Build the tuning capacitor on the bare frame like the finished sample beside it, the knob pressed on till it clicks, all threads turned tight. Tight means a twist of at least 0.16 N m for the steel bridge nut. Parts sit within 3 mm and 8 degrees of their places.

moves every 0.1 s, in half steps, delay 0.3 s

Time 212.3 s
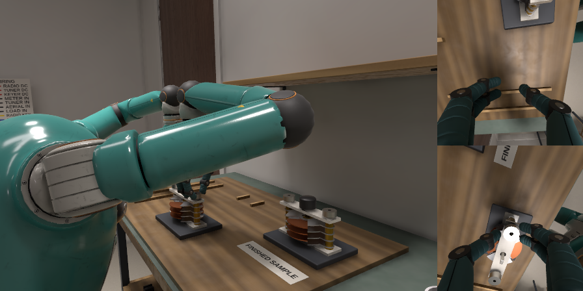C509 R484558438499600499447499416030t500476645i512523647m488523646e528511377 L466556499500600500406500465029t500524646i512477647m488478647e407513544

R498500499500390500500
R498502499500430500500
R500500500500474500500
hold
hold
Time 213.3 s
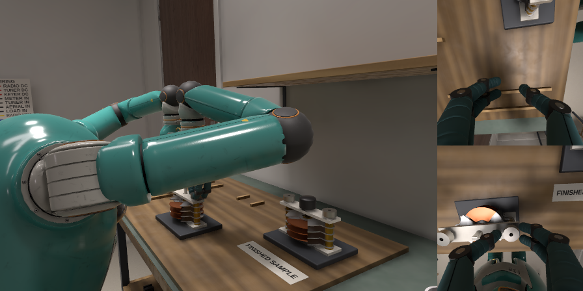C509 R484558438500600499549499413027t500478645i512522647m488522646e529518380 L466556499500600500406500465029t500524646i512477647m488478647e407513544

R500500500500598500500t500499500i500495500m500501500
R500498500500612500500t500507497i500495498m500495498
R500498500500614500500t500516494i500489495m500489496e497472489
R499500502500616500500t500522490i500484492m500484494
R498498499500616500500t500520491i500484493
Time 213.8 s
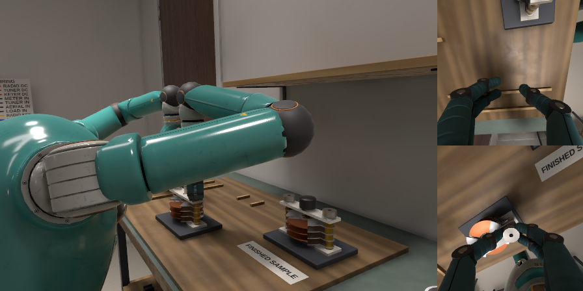C509 R484558438500600499492499400021t500480646i512516647m488520647e528515379 L466556499500600501406500465029t500524646i512477647m488478647e407513544

R498498499500616500500t500517493i500485494m500487496
R498498501500618500500t500519492i500484494m500486495e494472492
R498498501502618499500
R498498501502618499500
R497498503500618500500t500520491e491468493
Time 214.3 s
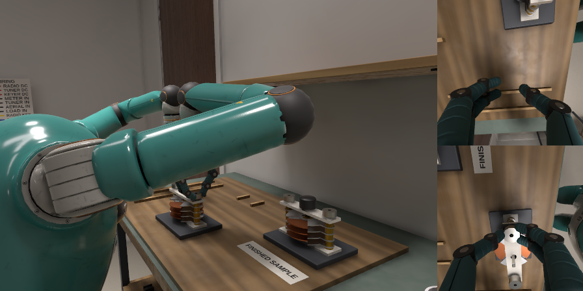C509 R485559437499600499409499460016t500483645i512516646m488517646e528509376 L466556499500600501406500465029t500524646i512477647m488478647e407513544

R497498503500618500500
R499498504502616501500
R499498504502616501500
R499498504500616500500e488468497
R499498504500618500500
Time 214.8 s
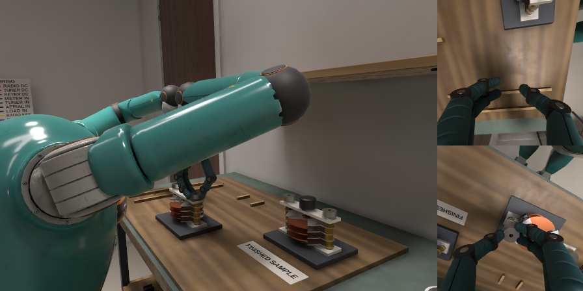C509 R484559437501600500422501563016t500483645i512515646m488517646e525501374 L466556499500600501406500465029t500524646i512477647m488478647e407513544

R499498504501616498500
R499498504502616499500e486470498
R499498504502616501500
R499498504500608500500
R499498504500570500500
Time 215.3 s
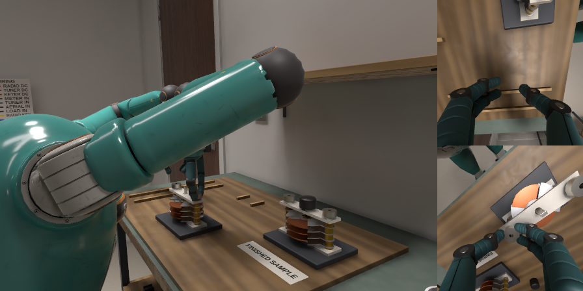C509 R484559437501600499519501598016t500483645i512515646m488517646e523494373 L466556499500600501406500465029t500524646i512477647m488478647e407513544

hold
hold
hold
R499498502500538500500e492484498
R499498502500578500500
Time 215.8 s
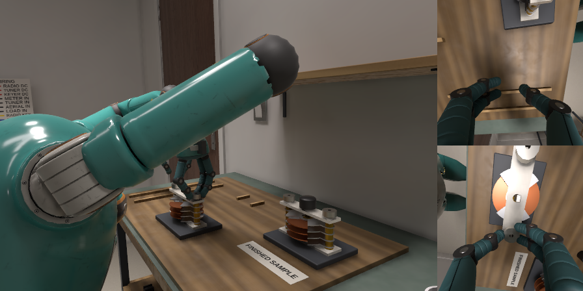C509 R484559437501600499573500568016t500483645i512515646m488517646e521489373 L466556499500600501406500465029t500524646i512477647m488478647e407513544

R499498504500592500500
R499498504500594500500
R499498502500594500500e484472498
R499498502500588500500
R499498502500556500500
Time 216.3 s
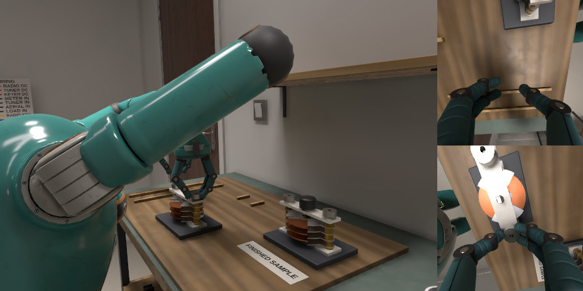C509 R484559437501600498598500522016t500483645i512515646m488518646e519486373 L466556499500600501406500465029t500524646i512477647m488478647e407513544

hold
hold
hold
R498498501500524500500
R498498501500546500500
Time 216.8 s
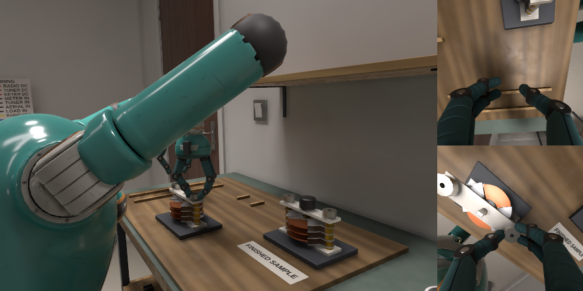C509 R484559438500600498596499471016t500483645i512515647m488518646e516482373 L466556499500600500406500465029t500524646i512477647m488478647e407513544

R498498501500554500500
R498498499500552500500m500483493e487482496
R497498497500534500500m500480493
hold
hold
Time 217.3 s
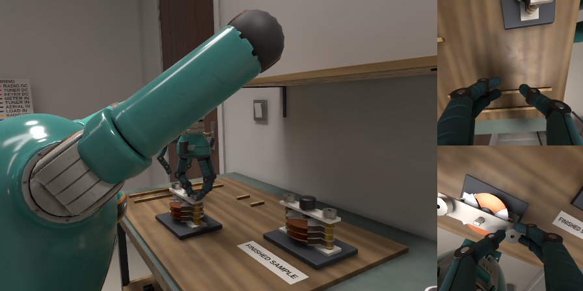C509 R484559439501600499583499444015t500485644i512514646m488520646e515480373 L466556500500600500406500465029t500524646i512477647m488478647e407513544

Rt500517492i500488494m500478492
Rt500513494i500491496m500483494
Rt500505499i500497499m500494499
R495496495t500499500i500501500m500501500
Rt500498500i500502500m500502500
R495498495499498502500t500497500i500503500m500503500
R495498495499484502500t500496500i500504500m500504500
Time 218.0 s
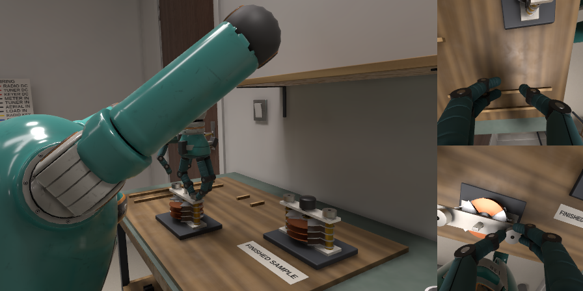C509 R485559439501600499577499436015t500485644i512513646m488521647e514478373 L466556500500600500406500465029t500524646i512477647m488478647e407513544

R495498495498464499500t500495500i500508499
R495498495498434499500t500495500i500509499m500501499
R499500496500408500500i500508499m500498499e516524501
R501500496500398500500i500504500
R501500498500396500500t500499501i500500501m500498500
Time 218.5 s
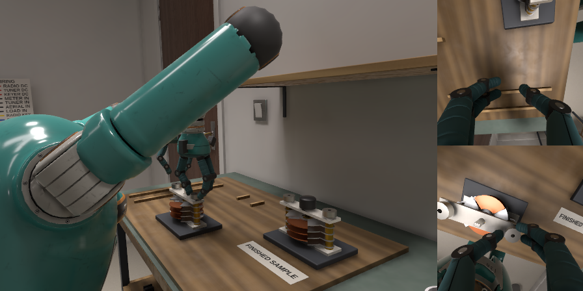C509 R484558438500600499584499446025t500480645i512519647m488526647e514479373 L466556499500600500406500465029t500524646i512477647m488478647e407513544

R501502498500394500500i500498501e514524502
R502500499500394500500
R502500499500396500500i500498500
R501500498500396500500
R501500498500394500500e510522501
